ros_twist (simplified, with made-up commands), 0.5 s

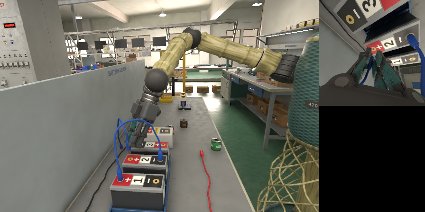R 903 -134 161, 46 15 -87, -29 96 0, 15. Base. Camera 993 426 460, -31 -90 -29, -94 33 -4

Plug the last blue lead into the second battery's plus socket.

twist: {linear: {x: -0.001, y: 0.002, z: -0.030}, angular: {x: 0.00, y: 0.00, z: 0.00}}
gripper: {position: 0.000}
cmd_vel: {linear: {x: 0.000, y: 0.000}, angular: {z: 0.000}}
